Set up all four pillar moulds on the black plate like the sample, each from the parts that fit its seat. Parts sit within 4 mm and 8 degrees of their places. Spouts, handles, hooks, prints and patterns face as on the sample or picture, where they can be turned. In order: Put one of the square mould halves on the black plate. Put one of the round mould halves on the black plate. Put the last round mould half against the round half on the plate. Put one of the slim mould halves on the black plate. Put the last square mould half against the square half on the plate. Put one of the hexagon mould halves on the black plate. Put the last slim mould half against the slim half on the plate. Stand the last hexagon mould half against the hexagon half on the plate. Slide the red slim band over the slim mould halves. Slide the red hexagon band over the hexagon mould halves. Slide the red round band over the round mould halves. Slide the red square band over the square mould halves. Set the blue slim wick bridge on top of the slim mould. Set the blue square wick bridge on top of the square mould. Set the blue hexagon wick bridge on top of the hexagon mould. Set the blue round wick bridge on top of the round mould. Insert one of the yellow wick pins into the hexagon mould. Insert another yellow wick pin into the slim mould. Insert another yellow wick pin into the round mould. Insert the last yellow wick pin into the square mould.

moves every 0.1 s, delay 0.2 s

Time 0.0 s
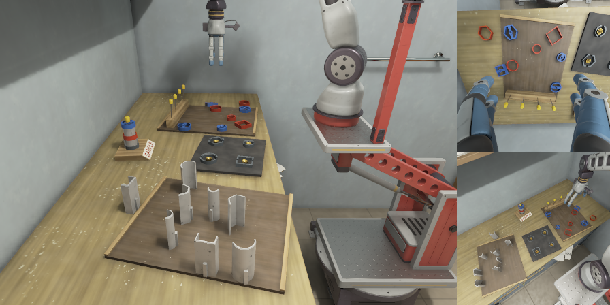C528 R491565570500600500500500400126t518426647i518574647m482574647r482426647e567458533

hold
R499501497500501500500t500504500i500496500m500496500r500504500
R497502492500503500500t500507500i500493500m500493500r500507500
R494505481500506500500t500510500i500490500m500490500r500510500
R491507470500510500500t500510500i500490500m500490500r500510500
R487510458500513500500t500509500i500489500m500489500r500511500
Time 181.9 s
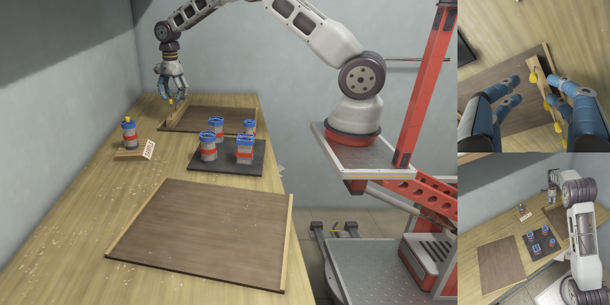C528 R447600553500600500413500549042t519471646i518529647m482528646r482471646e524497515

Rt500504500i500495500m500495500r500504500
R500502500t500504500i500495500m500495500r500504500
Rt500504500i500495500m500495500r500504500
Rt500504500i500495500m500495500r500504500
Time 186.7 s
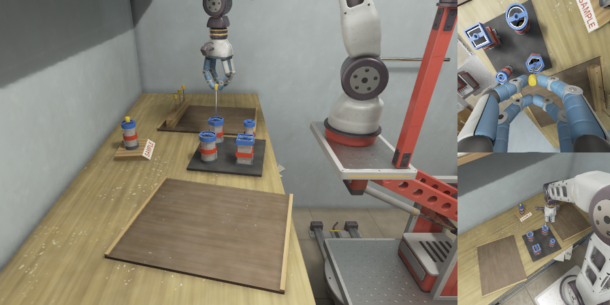C528 R495574510502600500413501549010t519486646i518512646m482504644r482492644e569456487

R499511501
R500512500
R500518500
R500525500
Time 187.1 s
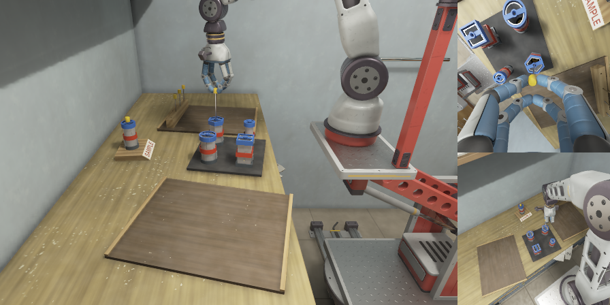C528 R495578510504600500413504549010t519486646i518512646m482504644r482492644e565458489

R500529500
R500530500
R500530500
R500529500
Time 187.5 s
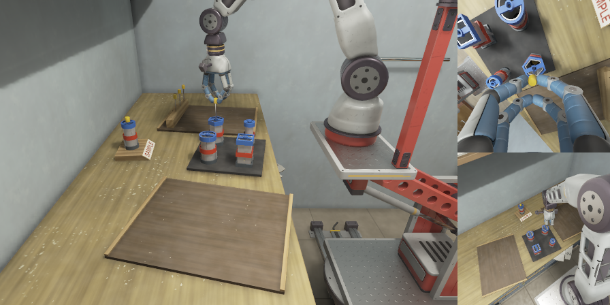C528 R495588510504600500413504549010t519486646i518512646m482504644r482492644e560460490

R500523500
R500517500
R500511500
R500508500t500510496i500484493
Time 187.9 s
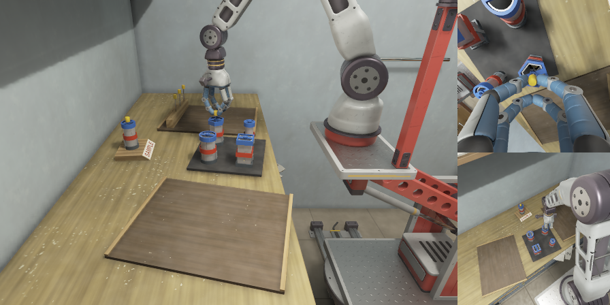C528 R495598510504600500413504549010t519486646i518512646m482504644r482492644e553464492

R500504500
hold
hold
R500500500t500505498i500492497m500495498r500505498
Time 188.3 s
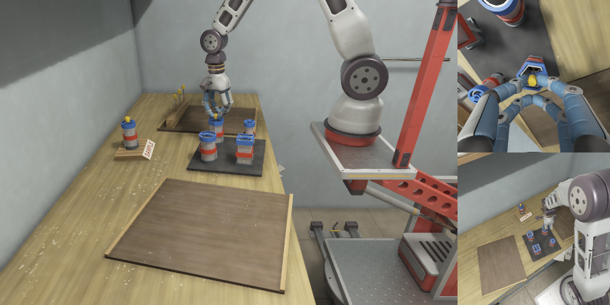C528 R495601510504600500413503549010t519486646i518511646m482504644r482492644e551466493

Rt500501500i500499500m500499500r500501500
Rt500499500i500501500m500501500r500499500
R500500500
R500498500t500499500i500501500m500501500r500499500
R500496500t500499500m500501500r500499500
R500491500t500495500i500505500m500505500r500495500
R499487501t500491500i500509500m500514501r500489501
R497482505t500490500i500511500m500518502r500486502
